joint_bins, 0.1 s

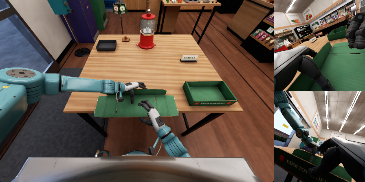R joints -24 12 -26 117 -29 4 47, 346 -22 935, 59 60 -55, 65 6 76, 66, tips 16 3 124, 21 84 125, 4 83 125. L joints 78 26 -114 85 36 -2 65, 478 -16 888, -8 -44 -89, -69 67 -27, 96, tips 16 20 120, 21 -107 124, 4 -106 125. Torso joints 376. Base. Head 0 54. Camera 118 0 1423, 59 0 -81, 0 -100 0

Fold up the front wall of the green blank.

137 131 125 126 131 120 131 126 128 129 128 128 128 128 128 128 128 133 124 120 125 127 137 130 255 128 128 128 128 128 128 128 128 128 128 128 128 128 128 128
